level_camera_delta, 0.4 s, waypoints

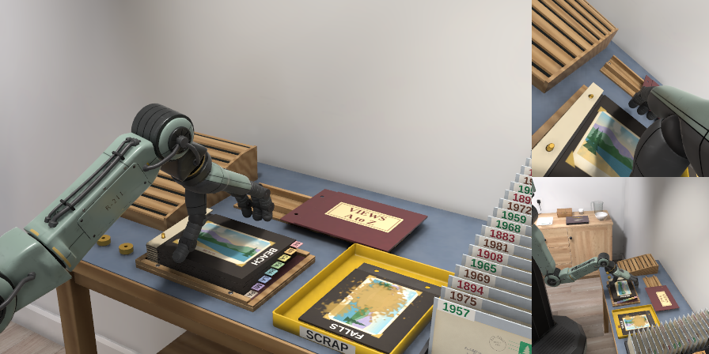R -90 622 1140, 3 100 -3, 58 1 81, 115, tips 19 -39 130, 28 149 132, 5 149 133, -16 150 129. Base. Camera 666, -1 41 91, 100 2 0

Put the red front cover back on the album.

R503490501t500500499i500501499m500501499r500501498 B500500500
